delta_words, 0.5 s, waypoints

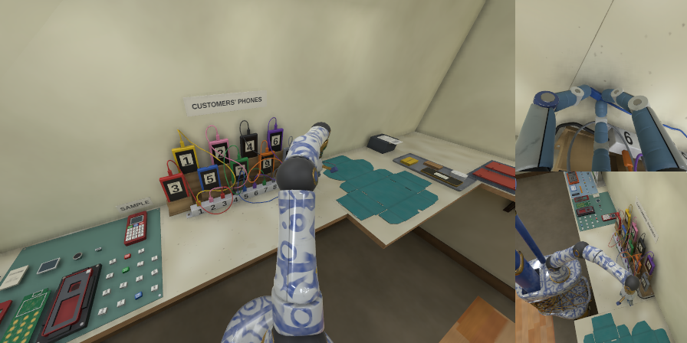R 226 498 612, -4 100 -2, -89 -5 -45, 14, tips 0 -25 146, 8 5 147, -9 6 147. Base. Head -26 35. Camera 516, 0 57 82, 100 0 0

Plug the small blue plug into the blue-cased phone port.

R left 1 tipaway 0 close 14t500509497i488494492m514492492 B500500500
